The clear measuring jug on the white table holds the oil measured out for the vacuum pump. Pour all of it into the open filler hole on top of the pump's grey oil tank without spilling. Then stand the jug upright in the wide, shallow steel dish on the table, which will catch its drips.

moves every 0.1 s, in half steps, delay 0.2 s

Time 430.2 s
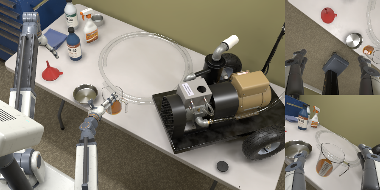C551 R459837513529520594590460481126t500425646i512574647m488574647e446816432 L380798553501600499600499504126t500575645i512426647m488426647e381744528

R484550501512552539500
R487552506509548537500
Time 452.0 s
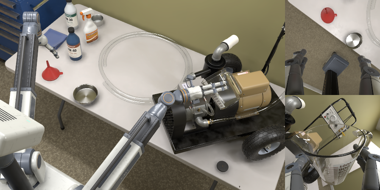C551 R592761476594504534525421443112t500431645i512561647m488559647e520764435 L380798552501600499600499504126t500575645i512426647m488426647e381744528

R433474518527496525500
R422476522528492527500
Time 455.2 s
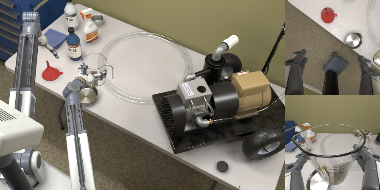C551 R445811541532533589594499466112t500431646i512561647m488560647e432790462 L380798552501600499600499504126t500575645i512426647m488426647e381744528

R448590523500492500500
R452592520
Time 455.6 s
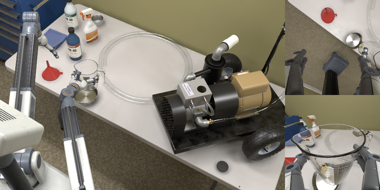C551 R433830547528534590596499471112t500431646i512561647m488560647e424806468 L380798552501600499600499504126t500575645i512426647m488426647e381744528

R478558506
R484542505500498500500
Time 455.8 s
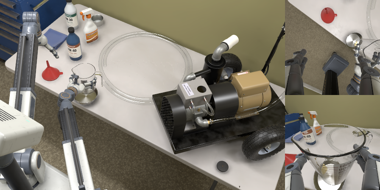C551 R430838548527534590596499472112t500431646i512561647m488560647e422813469 L380798552501600499600499504126t500575645i512426647m488426647e381744528

R494522501
R499504498
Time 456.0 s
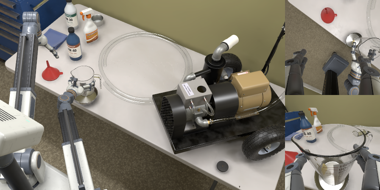C551 R428844549526534590596499472112t500431646i512561647m488560647e420817470 L380798552501600499600499504126t500575645i512426647m488426647e381744528

hold
hold
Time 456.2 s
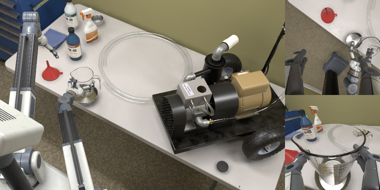C551 R428845549526534590596499473112t500431646i512561647m488560647e420818471 L380798552501600499600499504126t500575645i512426647m488426647e381744528

hold
hold
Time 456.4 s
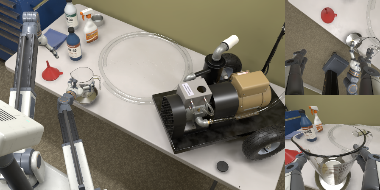C551 R428845549526534590596499473112t500431646i512561647m488560647e420818470 L380798552501600499600499504126t500575645i512426647m488426647e381744528

hold
R503496498
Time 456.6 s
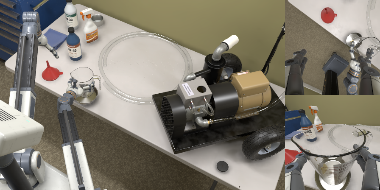C551 R428845549526534590596499473112t500431646i512561647m488560647e420818470 L380798552501600499600499504126t500575645i512426647m488426647e381744528

hold
hold
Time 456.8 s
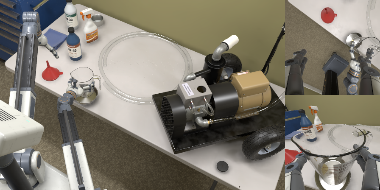C551 R428845549526534590596499473112t500431646i512561647m488560647e420818470 L380798552501600499600499504126t500575645i512426647m488426647e381744528

hold
hold
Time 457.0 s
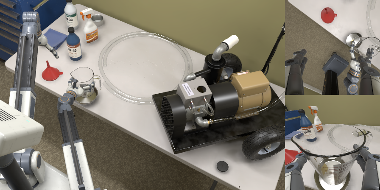C551 R428845549526534590596499473112t500431646i512561647m488560647e420818471 L380798552501600499600499504126t500575645i512426647m488426647e381744528

hold
hold
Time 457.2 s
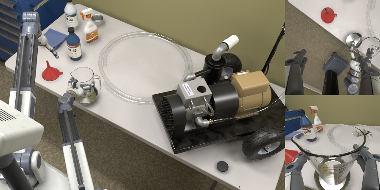C551 R428845549526534590596499473112t500431646i512561647m488560647e420818471 L380798552501600499600499504126t500575645i512426647m488426647e381744528

hold
hold
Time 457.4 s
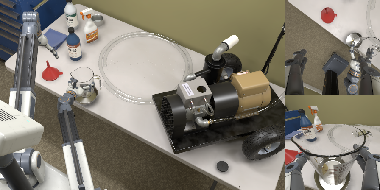C551 R428845549526534590596499473112t500431646i512561647m488560647e420818471 L380798552501600499600499504126t500575645i512426647m488426647e381744528

hold
hold
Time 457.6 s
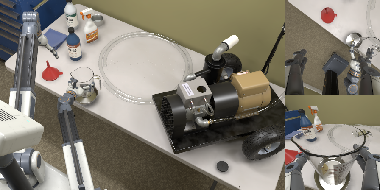C551 R428845549526534590596499473112t500431646i512561647m488560647e420818471 L380798552501600499600499504126t500575645i512426647m488426647e381744528

R499516498
R497538502499502503500
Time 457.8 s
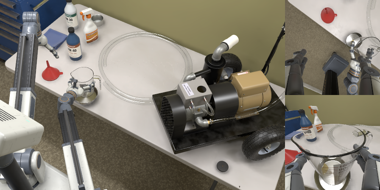C551 R428845549526534590596499473112t500431646i512561647m488560647e420818471 L380798552501600499600499504126t500575645i512426647m488426647e381744528

R497550502
R499548498
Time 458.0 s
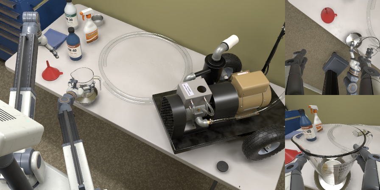C551 R428849550526534590596500472112t500431646i512561647m488560647e420821471 L380798552501600499600499504126t500575645i512426647m488426647e381744528

R500540496
R501532497
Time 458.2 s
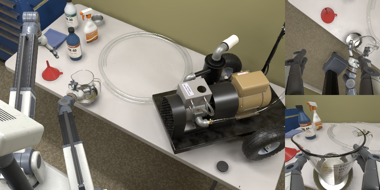C551 R427854550527534590596500472112t500431646i512561647m488560647e419825472 L380798552501600499600499504126t500575645i512426647m488426647e381744528

R501522497
R501518497
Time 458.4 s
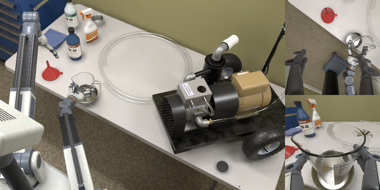C551 R427858550526534590596500472112t500431646i512561647m488560647e419829472 L380798552501600499600499504126t500575645i512426647m488426647e381744528

R501508497
hold
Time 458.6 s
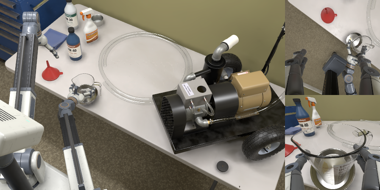C551 R427860550527534590596500472112t500431646i512561647m488560647e419830472 L380798552501600499600499504126t500575645i512426647m488426647e381744528

hold
hold
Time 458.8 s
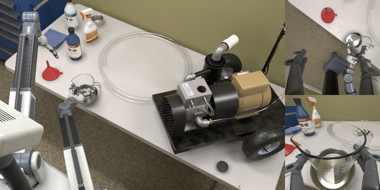C551 R427860550527534590596499472112t500431646i512561647m488560647e419831472 L380798552501600499600499504126t500575645i512426647m488426647e381744528

hold
hold
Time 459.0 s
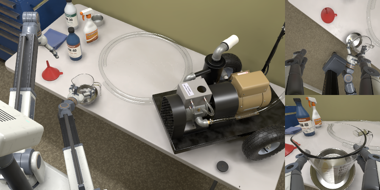C551 R427860550527534590596499472112t500431646i512561647m488560647e419831472 L380798552501600499600499504126t500575645i512426647m488426647e381744528

Rt500524504i500478501m500479501
Rt500508502i500493501m500493501
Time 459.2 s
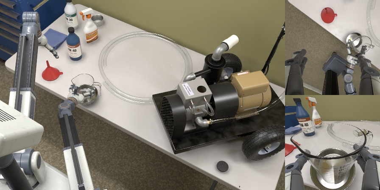C551 R427860550527534590596499472112t500431646i512561647m488560647e419831472 L380798552501600499600499504126t500575645i512426647m488426647e381744528

R502502499t500499500i500501500m500501500
R502500499t500498500i500502500m500502500
